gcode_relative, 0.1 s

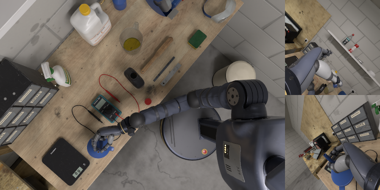R 643 -41 198, 50 83 -24, 87 -47 18, 14, tips 15 31 124, 23 59 125, 7 60 125, -10 42 58, -22 41 53. L 359 53 690, 6 -99 -8, -100 -6 -7, 96, tips 15 12 123, 21 -106 124, 4 -106 125, -13 -107 122, -28 -104 102. Camera 436 -205 1198, -2 -7 -100, -100 8 1

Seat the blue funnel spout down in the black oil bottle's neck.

T1 G91 G1 X-10.9 Y-13.7 Z16.7 A-1.5 B-3.4 C-0.2 S0.0
